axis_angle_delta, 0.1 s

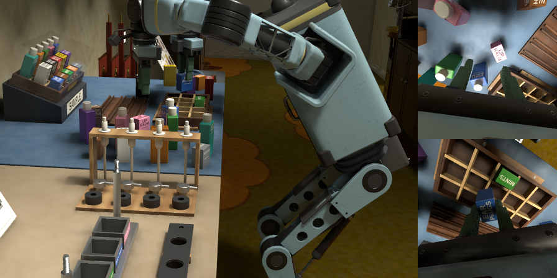R 418 -24 127, 1 -2 -100, -66 75 -2, 29. L 512 245 145, 0 0 -100, 29 -96 0, 52. Base. Camera 298 1829 525, 2 -95 -31, -100 -3 4

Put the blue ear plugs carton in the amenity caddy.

right position: -1.4 3.8 0.0; rotation: 0.00 0.00 1.00 17.5; gripper: 2.3
left position: 2.1 3.6 0.0; rotation: 0.00 0.00 1.00 17.5
base: 0.0 0.0 0.0
